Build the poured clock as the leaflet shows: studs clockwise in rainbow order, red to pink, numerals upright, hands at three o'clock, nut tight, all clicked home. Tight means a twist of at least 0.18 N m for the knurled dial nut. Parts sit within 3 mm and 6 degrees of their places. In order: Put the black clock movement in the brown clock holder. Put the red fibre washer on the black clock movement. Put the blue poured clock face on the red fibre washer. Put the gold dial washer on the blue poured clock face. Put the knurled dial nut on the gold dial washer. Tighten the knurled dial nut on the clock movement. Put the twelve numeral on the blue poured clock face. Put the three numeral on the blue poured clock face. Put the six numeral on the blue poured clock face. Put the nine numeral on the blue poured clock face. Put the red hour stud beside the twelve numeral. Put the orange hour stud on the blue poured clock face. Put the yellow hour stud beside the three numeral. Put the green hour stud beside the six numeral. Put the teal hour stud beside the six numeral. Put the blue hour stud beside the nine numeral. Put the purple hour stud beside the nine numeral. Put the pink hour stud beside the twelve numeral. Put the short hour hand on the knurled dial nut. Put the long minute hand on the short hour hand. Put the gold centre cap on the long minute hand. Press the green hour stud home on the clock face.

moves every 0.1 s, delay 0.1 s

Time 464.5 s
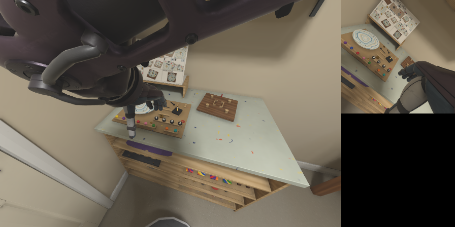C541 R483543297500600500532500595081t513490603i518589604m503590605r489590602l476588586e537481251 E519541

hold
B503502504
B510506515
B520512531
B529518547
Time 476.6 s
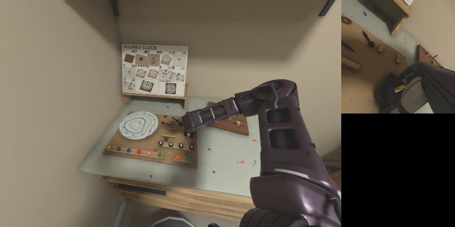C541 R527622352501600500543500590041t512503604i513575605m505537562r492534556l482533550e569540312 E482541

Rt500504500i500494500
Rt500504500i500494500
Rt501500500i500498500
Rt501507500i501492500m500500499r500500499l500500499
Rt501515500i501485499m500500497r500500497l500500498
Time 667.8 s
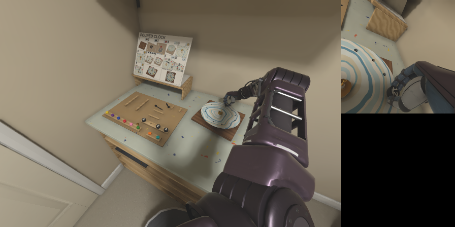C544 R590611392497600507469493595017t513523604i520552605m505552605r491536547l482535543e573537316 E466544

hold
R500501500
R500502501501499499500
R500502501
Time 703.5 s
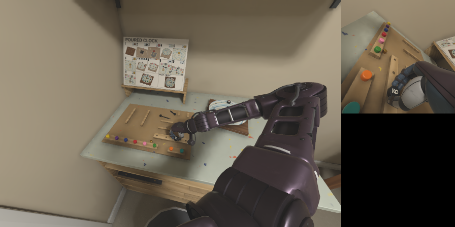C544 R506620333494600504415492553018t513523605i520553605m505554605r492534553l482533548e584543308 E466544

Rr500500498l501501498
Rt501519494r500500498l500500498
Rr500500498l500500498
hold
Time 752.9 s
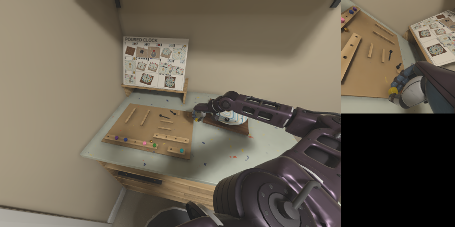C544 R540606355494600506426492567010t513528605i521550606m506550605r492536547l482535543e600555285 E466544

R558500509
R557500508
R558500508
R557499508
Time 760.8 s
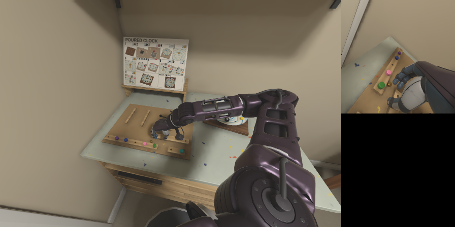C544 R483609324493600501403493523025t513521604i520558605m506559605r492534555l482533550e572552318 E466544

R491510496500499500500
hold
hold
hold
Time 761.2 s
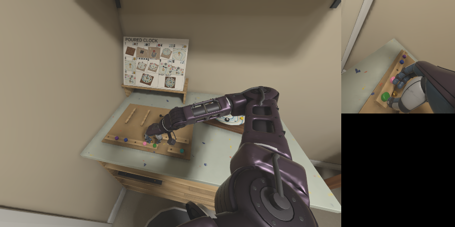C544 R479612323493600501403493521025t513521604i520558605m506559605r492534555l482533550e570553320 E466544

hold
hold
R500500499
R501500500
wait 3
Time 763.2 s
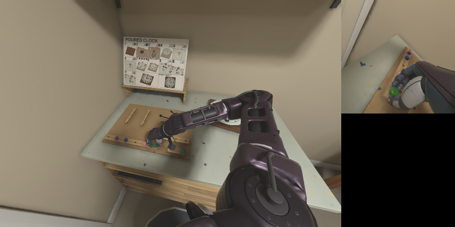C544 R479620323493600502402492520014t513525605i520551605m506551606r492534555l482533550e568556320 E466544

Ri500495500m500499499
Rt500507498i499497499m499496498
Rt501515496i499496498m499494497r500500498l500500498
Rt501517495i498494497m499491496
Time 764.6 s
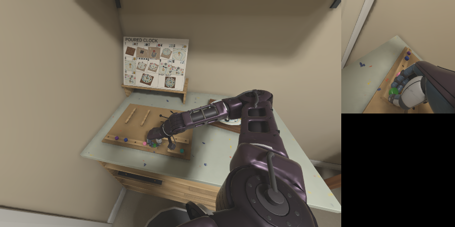C544 R479619323493600502402492520010t513526605i520549605m505549605r492533549l482534544e568556320 E466544

R500490499t500512496r500501499l500501499
R502485500
R512479503500501500500
R526475508500502500500
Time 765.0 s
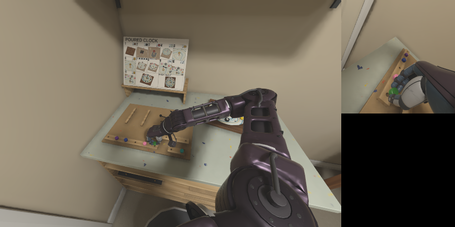C544 R481613323493600502402492521010t513526604i520549605m505549605r492534548l482535543e571553319 E466544

R541479512500502500500r499501499
R551486515500502500500t500514496i499494498m500492497
R554492516500502500500t500515495i499493497m500491496
R555495518500503500500t501517494i498492497m499490495r500501499
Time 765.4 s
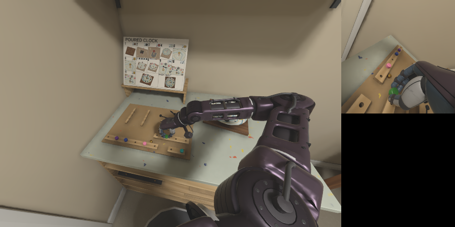C544 R500607329492600502403492524010t513526604i520549605m506549606r491535547l482535543e588552305 E466544

R555498518
R556500518500502499500e525507460
R556500518500502499500
R556500518500503499500
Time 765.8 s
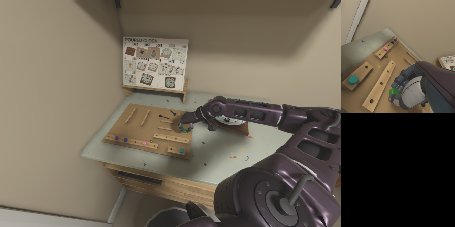C544 R525606338492600502404492528010t513527604i519549605m504549605r492536547l482535543e598554289 E466544

R556500518
R555500518500502499500
R556500518500502500500
R556500518500503500500e504506488
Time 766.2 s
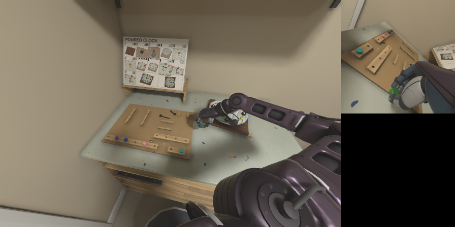C544 R545606344492600503405492530010t513527604i519549605m504549605r492536547l482535543e602555281 E466544

R556499518500503499500e502507493
R555499518500502499500
R555500519500502499500
R556501519500502499500
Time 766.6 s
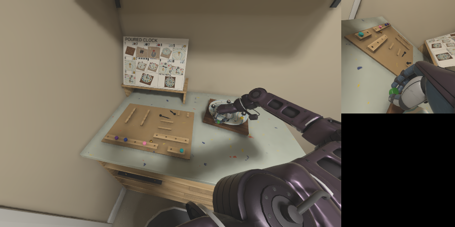C544 R570606352491600503406491534010t513527604i519549605m504549605r492536547l482535543e602557280 E466544

R554503518500503499500
R551505517t500516494i499492497
R540508514500502498500
R527511510
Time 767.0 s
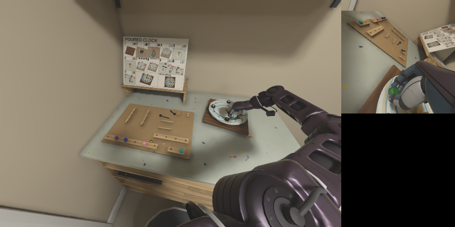C544 R588608358491600503407491536010t512527604i520549605m504549605r492536547l482535543e599556287 E466544

R513508505
hold
hold
hold
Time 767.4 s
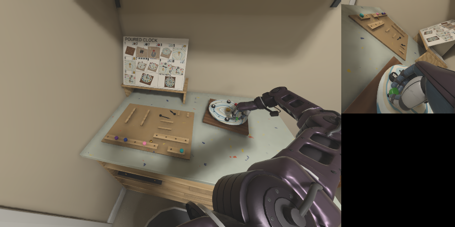C544 R592610359493600503407492537010t512527604i520549605m504549605r492536547l482535543e597555290 E466544

hold
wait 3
R499501499t500522492i498490496m500488494
R499502499t501523491i498489496m500487494
R499503499t501524490m500486493
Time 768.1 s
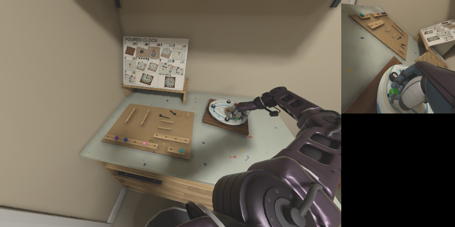C544 R592610359493600503407492537009t511527604i520549605m504549605r492536547l482535543e597555290 E466544

R499503499
hold
hold
hold
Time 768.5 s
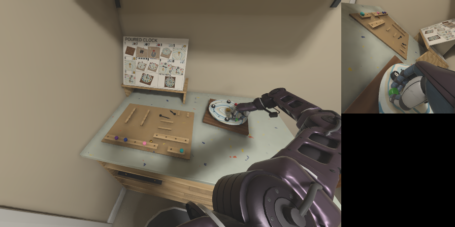C544 R592611359493600503407492537009t511527604i520548605m506549606r492536547l482535543e597556290 E466544

R499500500
R499502500
R499503500
R499505499499501500500
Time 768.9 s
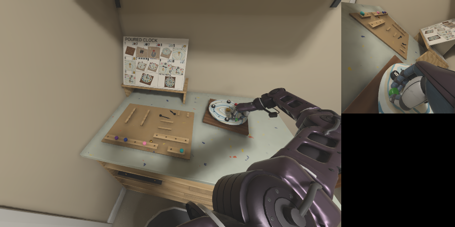C544 R592612359493600503407492537009t510527604i520548605m506549606r492536547l482535543e597555291 E466544

R500506499t504523491m498485492
R500507499
R499508499500500500500
R499509500
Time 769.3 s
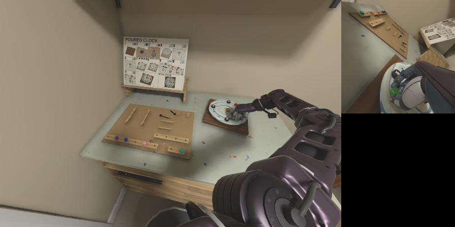C544 R592613360492600503408492538007t511527604i520548605m501545604r492536547l482535543e597556293 E466544

R499509500t504524490i498489495m503490495
R499500501m503491495
hold
hold
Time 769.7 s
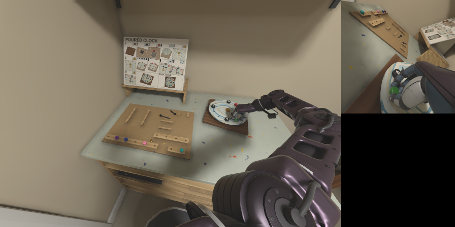C544 R592613360492600503408492537007t513528604i521549605m503546604r492536547l482535543e596555292 E466544

hold
hold
hold
R498507499500499500500
R498512498
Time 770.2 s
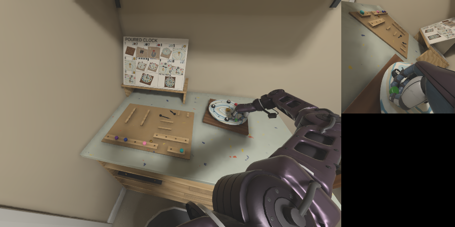C544 R592613360492600503408492538007t512528604i521549605m503546604r492536547l482535543e596555292 E466544

R498513498500499499500
hold
hold
R498505500
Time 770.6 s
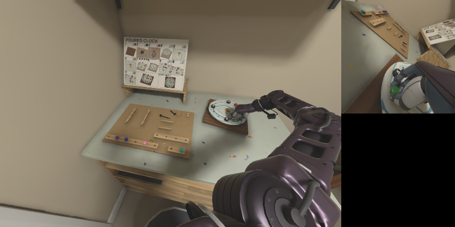C543 R593614361493600504407492537007t512529603i521550605m502547604r492536547l482535543e596556295 E466544

R498499499t502517494i497490497m502491496
R498498499t501506498i499497499m501497499
Rt499499500i500501500m499501500
Rt499497500i500503500m499503500
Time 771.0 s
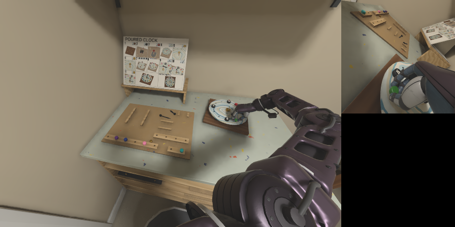C544 R592613359493600503407493536009t513528603i521551606m503547605r492536547l482535543e596555291 E466544

R498498499t499496500i500505500m499505500
Rt500493500i500507500m500510500r500500503l500499501
Rt500494501i499505500m502510500r500499503l500498505
Rt501497501m502506500r500498506l500499503
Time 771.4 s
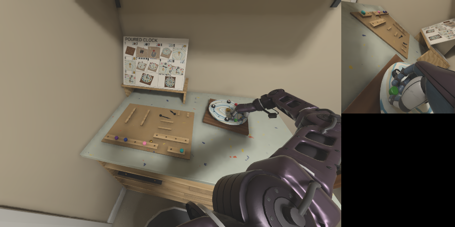C544 R592613359493600503407492536020t512523604i521557605m502554605r492536548l482534544e597555292 E466544

Rm502502500r500499504
R498494499m502500500r500500503l500500501
R496488498r500500503
R485485491500497500500r500500502
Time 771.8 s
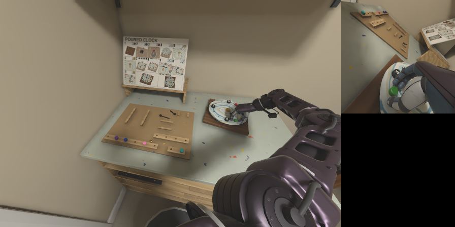C544 R592612359493600503407492536025t513521604i520558606m505558605r492534553l482533547e597555291 E466544

R471485484500494500500l501500501
R459489477500492500500r500500501l501500501
R452494474500492500500l500500501
R449498472499491500500l500500501
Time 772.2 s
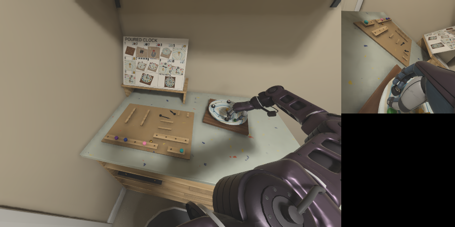C544 R578607351493600503404493528025t513521604i520558606m506558605r492534555l482533548e601556281 E466544

R448499472499491501500l500500501
R448500472500491501500l500500501e503502491
R448500472500491501500l500500501e502503493
R449500472500490501500
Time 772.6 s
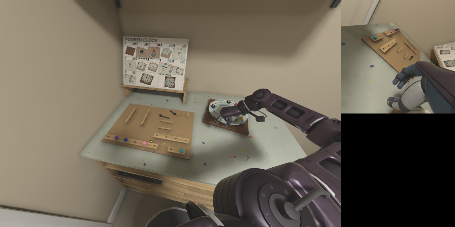C544 R560607342493600502402493517025t513521604i520558606m506558605r492534555l482533549e603556276 E466544

R449500472499490501500
R449500472499491501500
R448500472499491501500
R448501473500491501500
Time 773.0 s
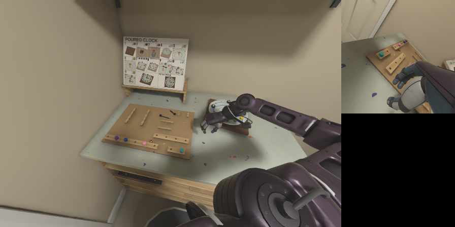C544 R541607331493600501400493505025t513521604i520558606m506558605r492534555l482533550e603555279 E466544

R449502473500491500500
R450504473500491500500
R453507474499491501500
R464511480499493501500
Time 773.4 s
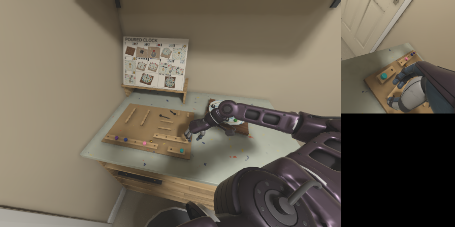C544 R521608320493600500401493492025t513521604i520558606m506558605r492534555l482533550e599553289 E466544

R475512487500495501500
R488509493
R495504497500499500500
hold
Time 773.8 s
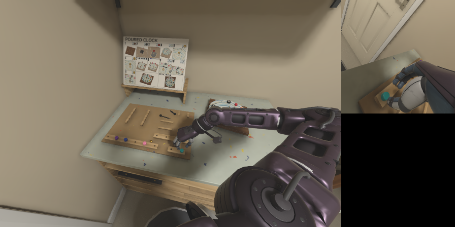C544 R513612315492600499401492486025t513521604i520558606m506558605r492534555l482533550e596552294 E466544

hold
hold
hold
R499509500
R499518501
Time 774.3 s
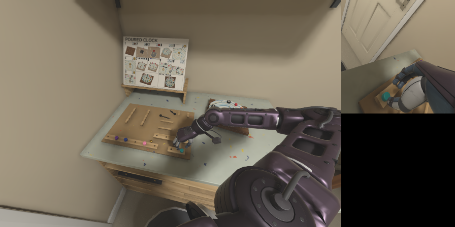C544 R512613316492600499401492486025t513521604i520558606m506558605r492534555l482533550e595552295 E466544

R499521500
R499516500
hold
hold
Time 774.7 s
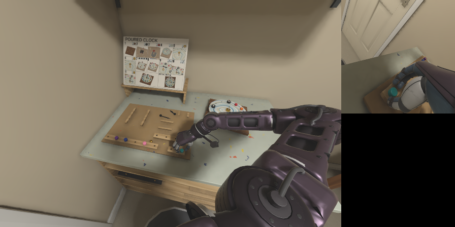C544 R512619316492600499401492486025t513521604i520558606m506558605r492534555l482533550e594553297 E466544

R499500499
Rt500505500i500494500m500496500
hold
Ri500494500m500496500
Rt500504500i500494500m500495500
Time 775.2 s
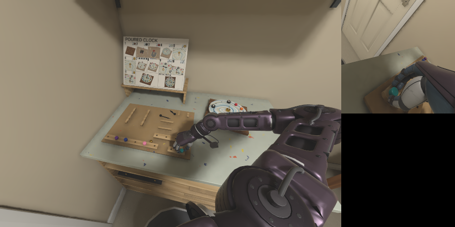C544 R512619316493600499401492486016t513525604i520553606m506555605r492534555l482533550e594553297 E466544

R499500500t500504500i500494500
Rt500504500i500494500m500495500
Rt500500499i499499499m500497500
Rt500508498i498495498m500497499
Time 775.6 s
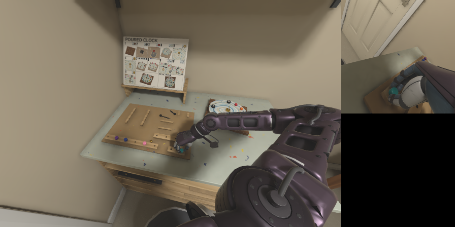C544 R512619316493600499401492486012t513526605i521549606m506551606r492534555l482533550e594553297 E466544

Rt501515495i498493497m499495497r500500498l501500498
Rt502520493i498490496m499493496
Rr500500497
Rl500500498
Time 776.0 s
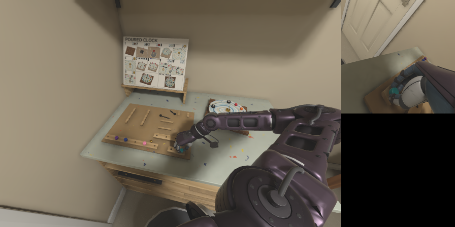C544 R512619316493600499401492486009t513528604i520549605m505550605r492534553l482533548e594553297 E466544

Ri498490497r500500498
Rr500500498l500500498
hold
Rt501517494m500492497r500500498l501501498
R499498500
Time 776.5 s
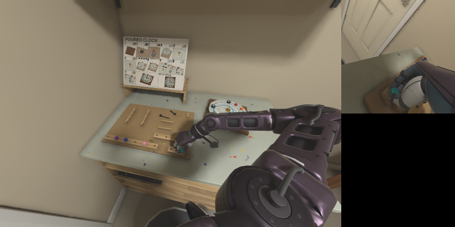C544 R512619316493600499401492486009t513528604i520549606m505550605r492534551l482533545e594553297 E466544

R499497500r500500498l500501498
R499495500
R499493500
R499490500i498490496r500501499l500501499
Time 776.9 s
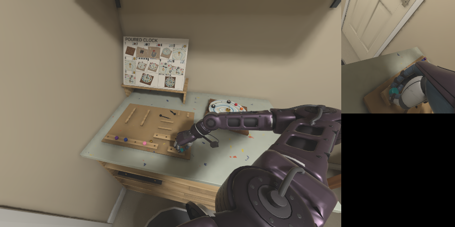C544 R512618316492600499401492486009t512528604i520549606m505551605r492534549l482534543e594553296 E466544

R501486501
R508479508500503500500e508503485
R519476517500507500500
R530480526500509500500r499501499
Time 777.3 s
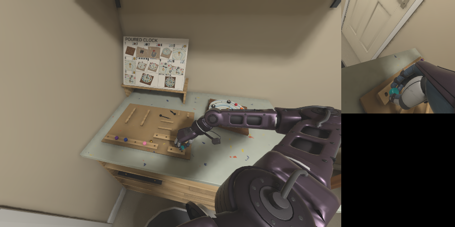C544 R515611318492600499401492489009t512528604i520548606m505551605r492535548l482535543e597553291 E466544

R537487533500510500500
R541493537500510500500
R541496537500510500500
R542498538500510499500
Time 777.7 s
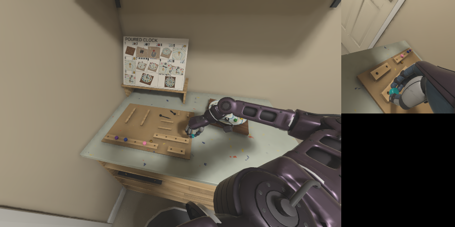C544 R532606333491600500400491504009t512528604i520548606m505551605r491536547l482535543e600554285 E466544

R542499538500511499500e500503499
R542500538500511499500e498503504
R541500537500511499500e497502506
R541501537500510499500
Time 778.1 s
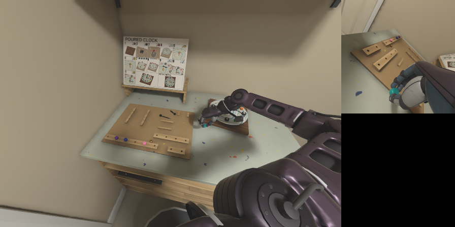C544 R547606346492600501402492517009t512528604i520548606m505551605r491536547l482535543e600554286 E466544

R542501538501510499500
R541503538501510499500
R538505535501510499500
R530509527500509499500
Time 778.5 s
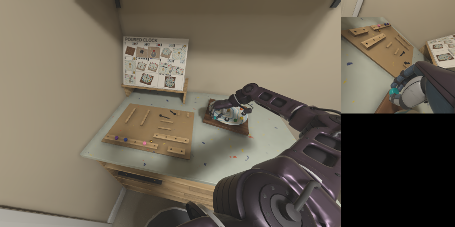C544 R564607361491600502405491530009t512528604i520548606m505551605r491536547l482535543e596554292 E466544

R520511519500507498500t503517494m499491496
R510508510
R503503503501501499500
hold
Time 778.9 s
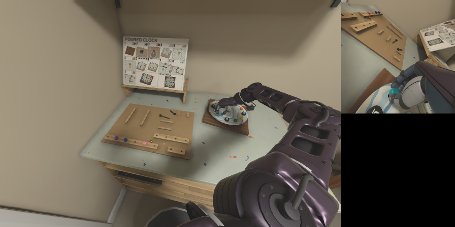C544 R571610368493600502408492537009t512528604i520548606m504550605r491536547l482535543e594553296 E466544

hold
hold
R498501499t503523491i498488495m500489494
R497502499500500499500t504524490i497487495
